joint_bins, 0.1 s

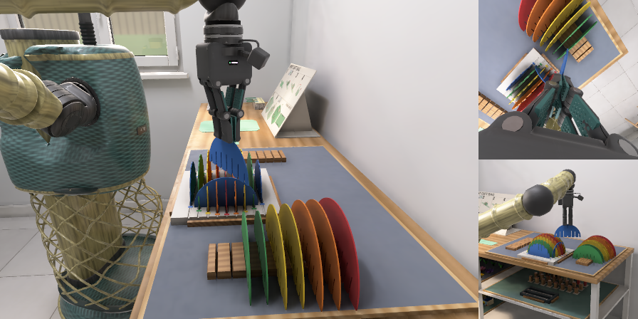R joints 148 61 47 108 -64 -92 80, 639 -403 217, 1 -1 -100, -68 -73 0, 2. Torso joints 466. Camera 781 -880 364, -22 90 -38, 97 24 -1

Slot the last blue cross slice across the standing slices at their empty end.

125 126 136 133 131 129 114 0 129
